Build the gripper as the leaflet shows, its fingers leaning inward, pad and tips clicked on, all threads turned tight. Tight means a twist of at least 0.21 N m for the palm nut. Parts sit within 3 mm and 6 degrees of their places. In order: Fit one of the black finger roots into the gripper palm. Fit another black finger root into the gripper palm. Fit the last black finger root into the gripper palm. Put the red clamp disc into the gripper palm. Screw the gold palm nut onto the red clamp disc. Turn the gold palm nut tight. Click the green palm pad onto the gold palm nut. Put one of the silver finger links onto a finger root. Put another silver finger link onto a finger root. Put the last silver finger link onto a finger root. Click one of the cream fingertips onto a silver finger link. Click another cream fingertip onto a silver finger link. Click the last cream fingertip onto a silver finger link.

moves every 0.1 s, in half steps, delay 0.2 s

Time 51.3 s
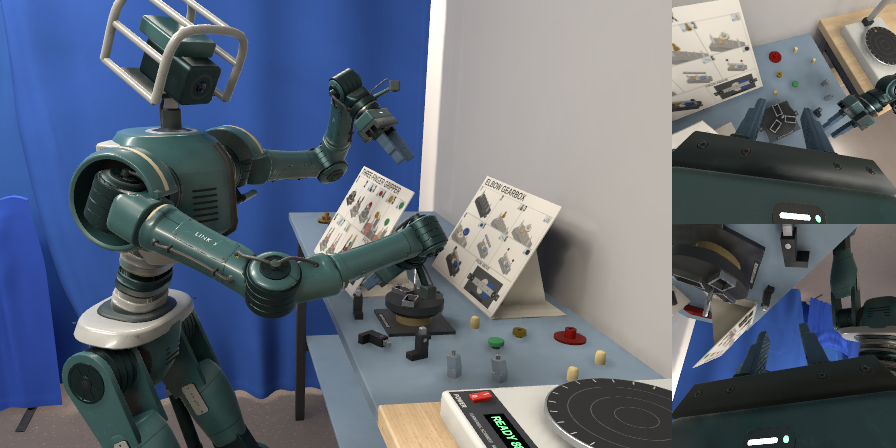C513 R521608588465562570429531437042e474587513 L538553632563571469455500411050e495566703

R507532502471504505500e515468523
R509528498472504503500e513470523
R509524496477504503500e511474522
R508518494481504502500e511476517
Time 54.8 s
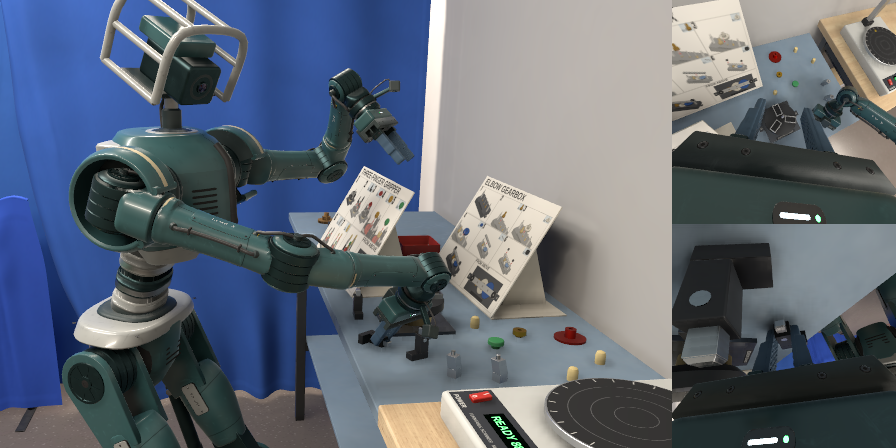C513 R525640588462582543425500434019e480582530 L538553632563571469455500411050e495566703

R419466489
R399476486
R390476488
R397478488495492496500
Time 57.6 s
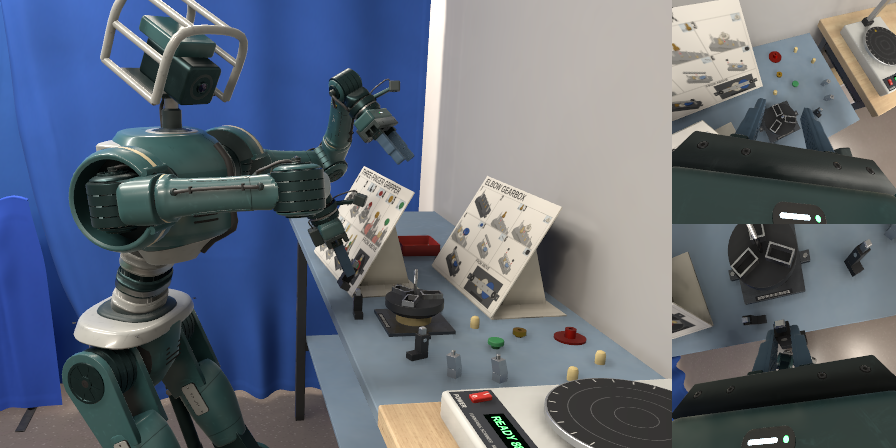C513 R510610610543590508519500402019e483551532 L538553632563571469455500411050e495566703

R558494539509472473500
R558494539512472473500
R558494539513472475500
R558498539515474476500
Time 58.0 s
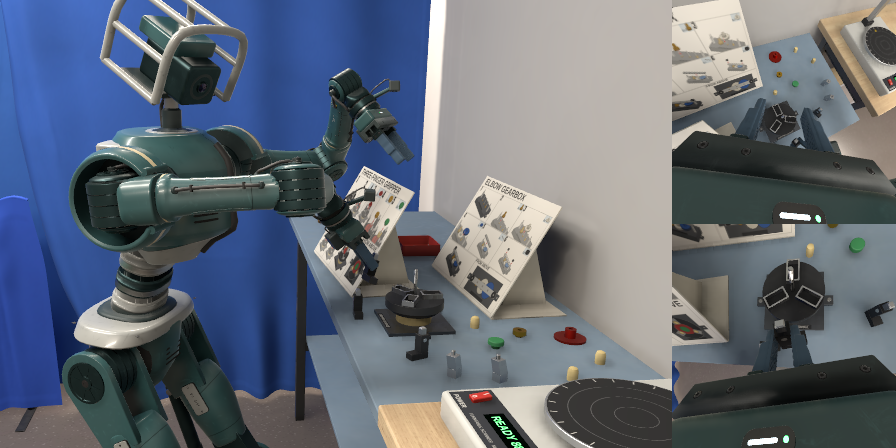C513 R523609618557579523538499408019e483552533 L538553632563571469455500411050e495566703

R556502540516474475500
R544512534514476479500
R530524523512482486500
R514522512508488491500
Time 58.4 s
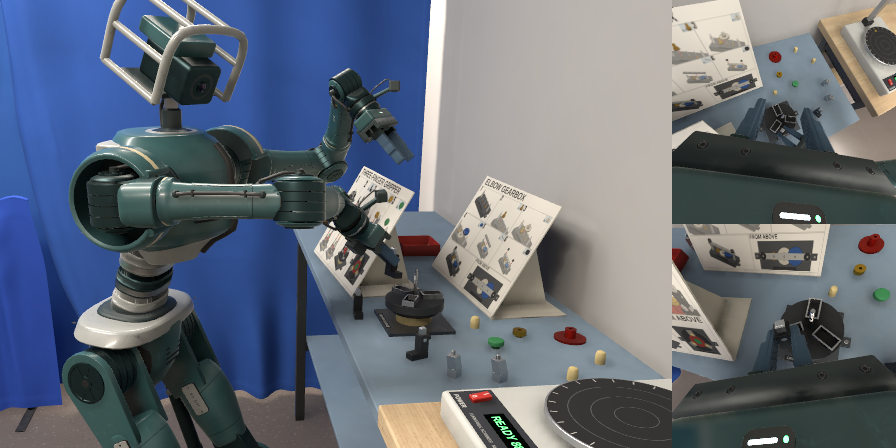C513 R535608627564565541555499417019e484558532 L538553632563571469455500411050e495566703

hold
R500502500
hold
hold
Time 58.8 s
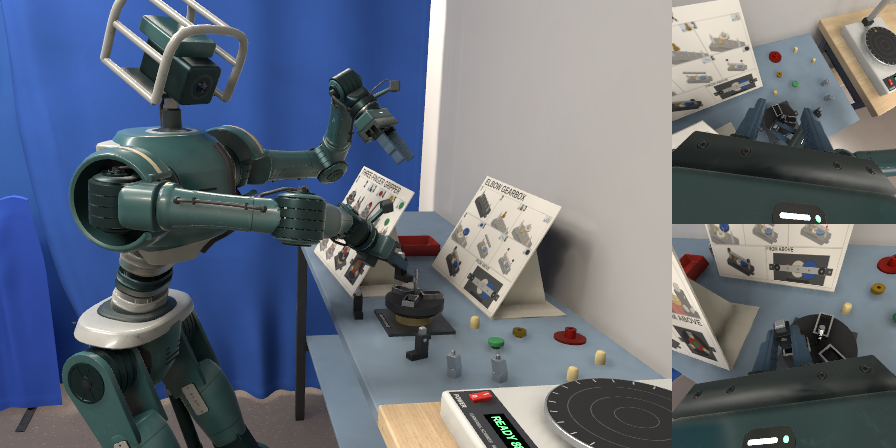C513 R539612630564557551563499422019e483564532 L538553632563571469455500411050e495566703

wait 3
R500510497501500502500
R501518494e500506500
R501518494
R500512497
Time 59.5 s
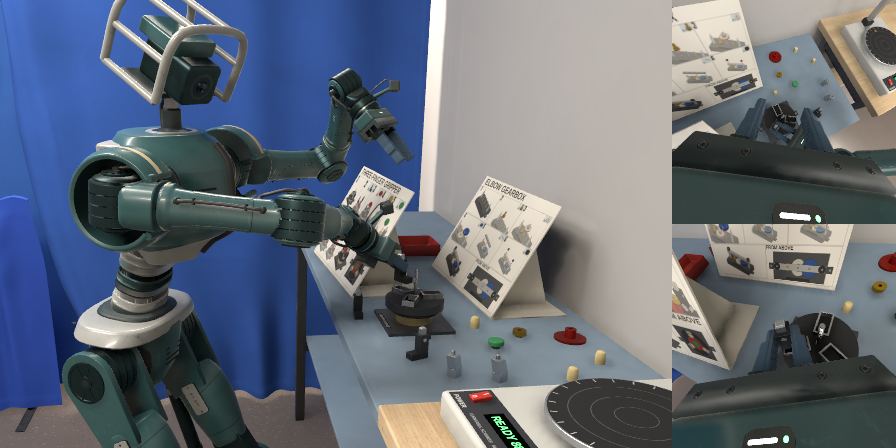C513 R539613630564557551563500422019e483564531 L538553632563571469455500411050e495566703

R500512500498502501500
R500514500
R498520501500500500500
R500524500
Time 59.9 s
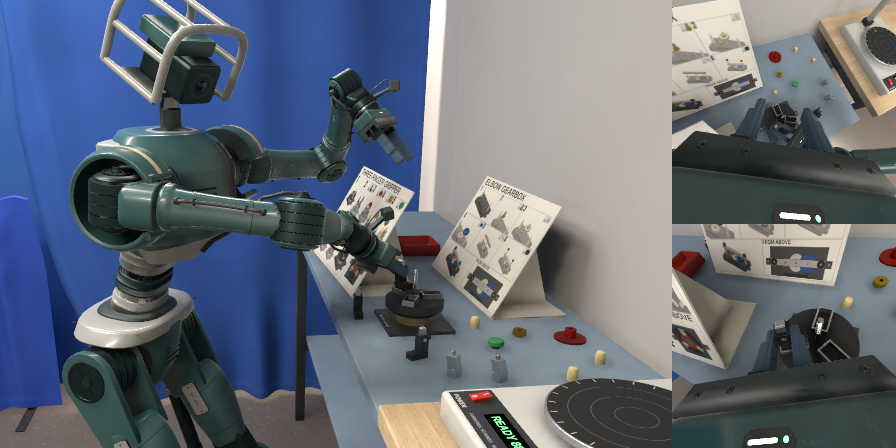C513 R539616629564558551562500422019e483566532 L538553632563571469455500411050e495566703

R500518500
hold
hold
hold
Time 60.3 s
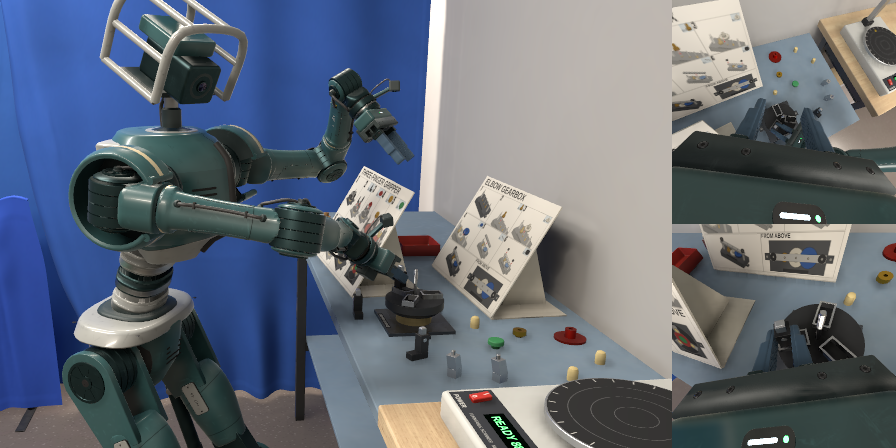C513 R539619629564557551562500422019e483569532 L538553632563571469455500411050e495566703

R499504498498500501510
hold
R500504500
hold
R500480500
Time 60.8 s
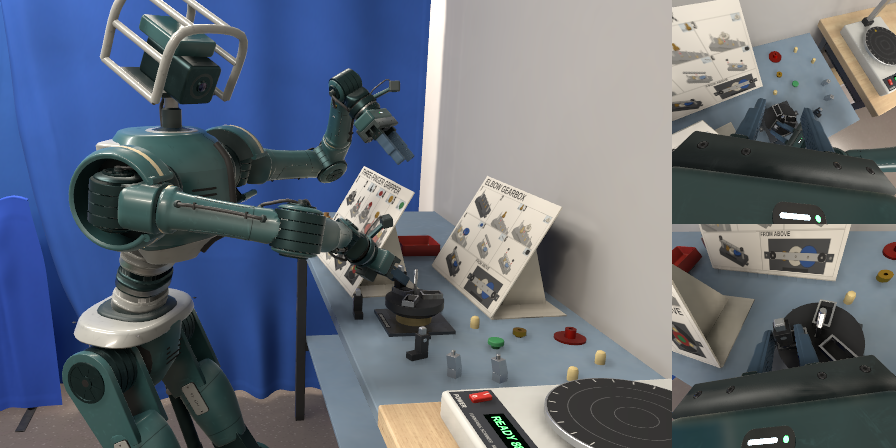C513 R539620629564558551562500422029e483569532 L538553632563571469455500411050e495566703

R500448500e502460493
R500434477500502503500e502440476
R500448437495506506500
R500472402493508510517
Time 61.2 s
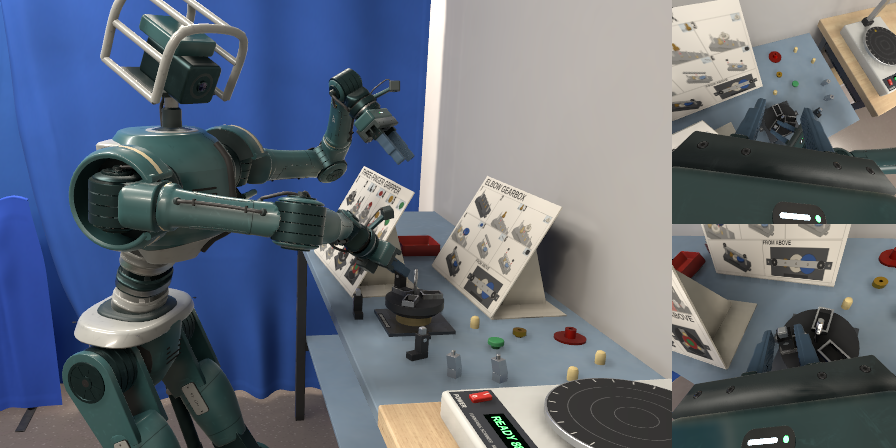C513 R539613629564558551562500422029e483566531 L538553632563571469455500411050e495566703

R499490387491508512500
R497506384491508512500e475472421
R497514384491510512500e469472420
R499518383491510512500e466474426
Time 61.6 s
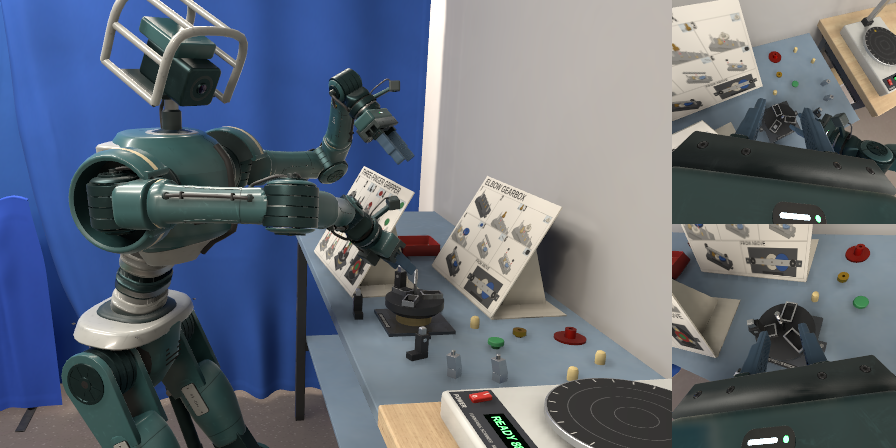C513 R539608609562564544558500418045e481556518 L538553632563571468455500411050e495566702

R500522384493508513500e464484430
R501528389493508513500e463492435
R501538396494508512500e467500447
R502546420494508509500e480506470
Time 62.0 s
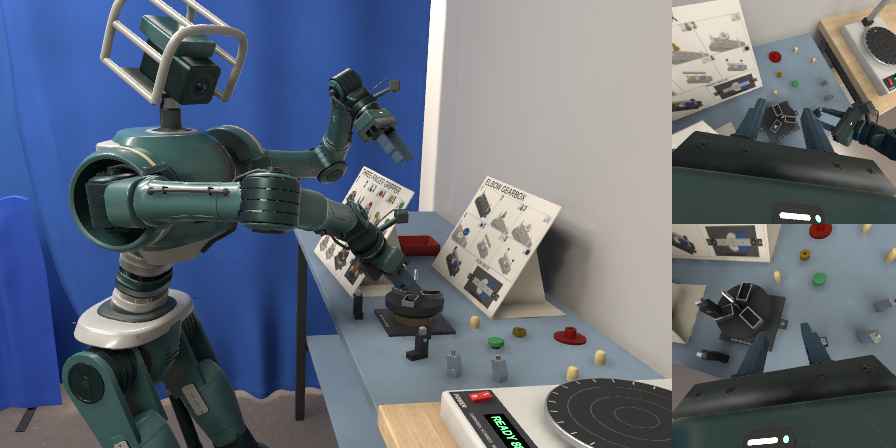C513 R538611585559572537553500415046e474551503 L538553632563571468455500411050e495566703

R509546456495506506500 Le498496501
R508536484
R505518496
R499508498498500501500
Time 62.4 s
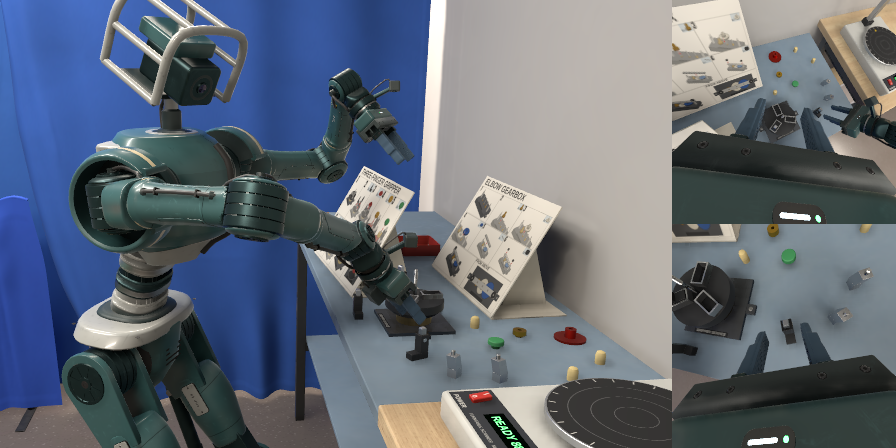C513 R540620571557576531548500412046e469552495 L538553632563571469455500411050e495566703

R500500500
hold
hold
hold
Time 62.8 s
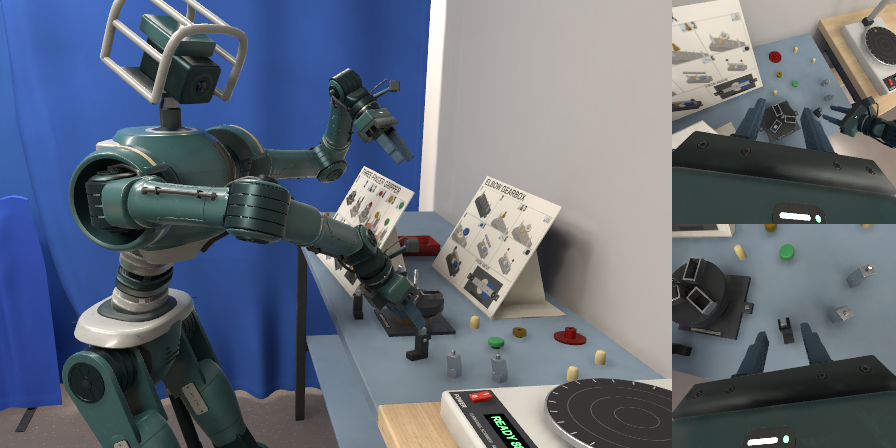C513 R540622571556577531548500413046e470553496 L538553632563571469455500411050e495566703

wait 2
R508516504
R517532509500502500500
R520542513
R520540513
R520542510
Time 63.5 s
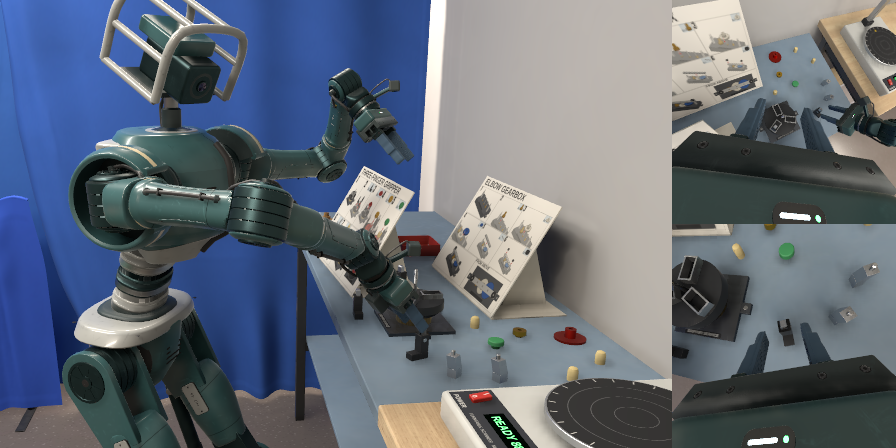C513 R541625572556577531548500412046e471555497 L538553632563571469455500411050e495566703

R519540508500500500486
R513532507
R509520506
hold
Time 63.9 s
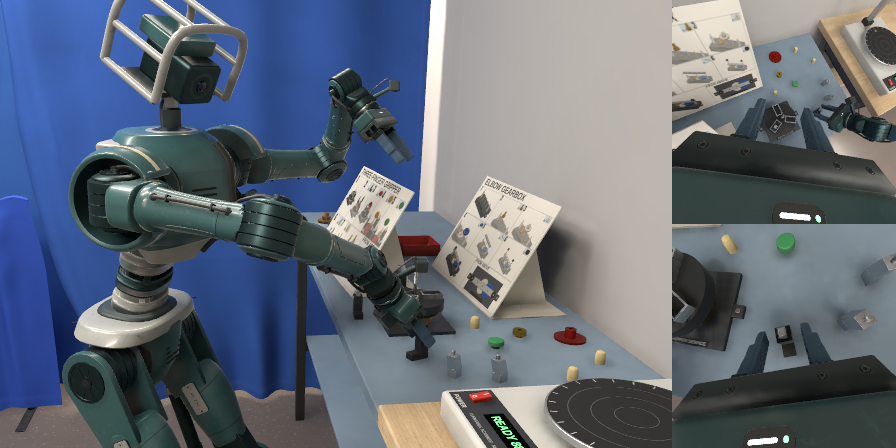C513 R545634574556577530548500412045e474562502 L538553632563571469455500411050e495566703

hold
R498500501
R500500500500500500468
hold
